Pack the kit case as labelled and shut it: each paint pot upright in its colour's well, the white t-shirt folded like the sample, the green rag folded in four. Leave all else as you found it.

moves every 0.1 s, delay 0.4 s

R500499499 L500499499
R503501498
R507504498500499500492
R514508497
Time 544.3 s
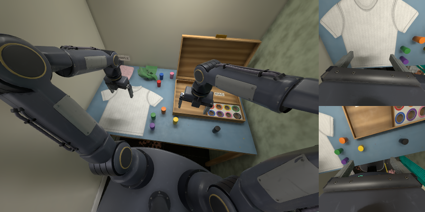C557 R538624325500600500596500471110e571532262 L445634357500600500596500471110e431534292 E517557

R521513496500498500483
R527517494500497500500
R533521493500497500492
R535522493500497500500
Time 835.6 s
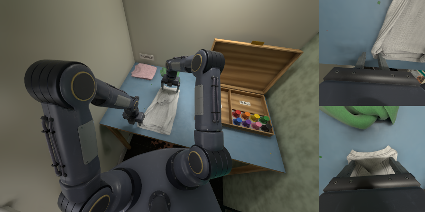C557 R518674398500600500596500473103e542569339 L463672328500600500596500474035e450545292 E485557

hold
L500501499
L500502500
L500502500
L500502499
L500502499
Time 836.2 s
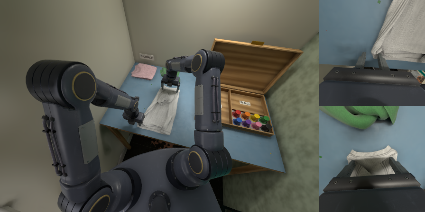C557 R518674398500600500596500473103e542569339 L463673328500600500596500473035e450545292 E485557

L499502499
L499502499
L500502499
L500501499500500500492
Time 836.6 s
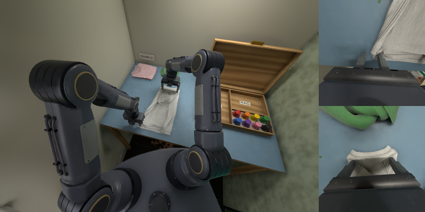C557 R518674398500600500596500473103e542569339 L463674328500600500596500473035e450546293 E485557

L501501498
L502501498
L503501498500500500492
L503501498
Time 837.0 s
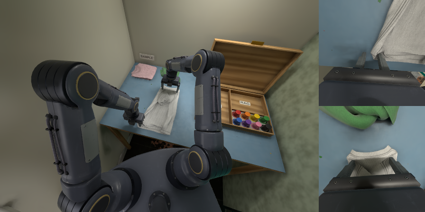C557 R518674398500600500596500473103e542569339 L463675328500600500596500473035e450546294 E485557

L503501498500500500492
L504501498
L503502498500500500495
L503502498
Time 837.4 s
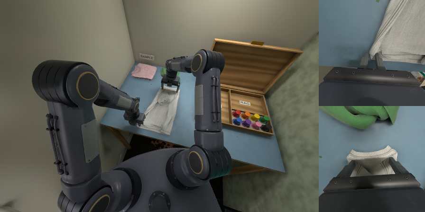C557 R518674398500600500596500473103e542569339 L464675327500600501596500473021e451546294 E485557

L503502497499500501497
L503501497
L502502498500500500500
hold
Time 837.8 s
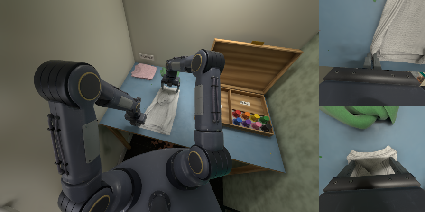C557 R518674398500600500596500473103e542569339 L466675327501600501596500473005e452546294 E485557

hold
hold
hold
hold
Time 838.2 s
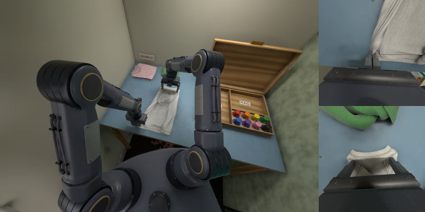C557 R518674398500600500596500473103e542569339 L467675327500600501596500474003e453546293 E485557

L501497498
L502493498
L503489498
L505487497
L507486496500500502500
L509485496501500504500
L511486496501500504500
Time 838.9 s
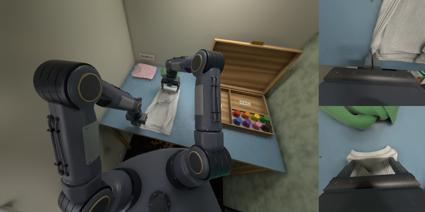C557 R518674398500600500596500473103e542569339 L468672326500600500596500473003e452545291 E485557

L513487494501500504500
L514490494501500505500
L517492494502500505500
L517496493502500505500
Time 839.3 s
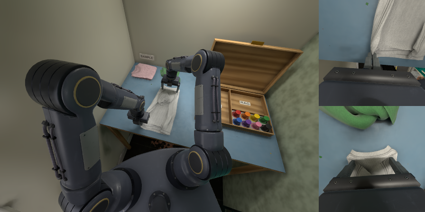C557 R518674398500600500596500473103e542569339 L471666325496600501596504473003e457541286 E485557

L516499493501500505500
L515502494501500505500
L514505494501500505500
L512507494501500504500
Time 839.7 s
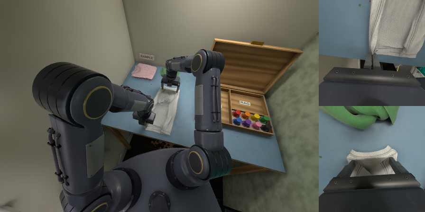C557 R518674398500600500596500473103e542569339 L478663323489599504596512473003e465540281 E485557

L510509495501500504500
L507510497502500504500
L506511497502500503500
L504510498501500502500
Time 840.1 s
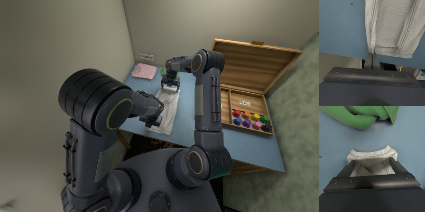C557 R518674398500600500596500473103e542569339 L484664321482598505595518474003e473542279 E485557

L502508498
L501504499
hold
hold
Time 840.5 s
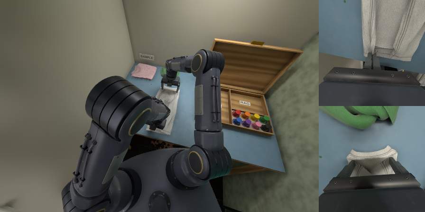C557 R518674398500600500596500473103e542569339 L487670319477597507594524474003e482546278 E485557

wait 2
L500499498500500500510
L502499498500500500518
L504498498
L505497498500500500524
L506497497
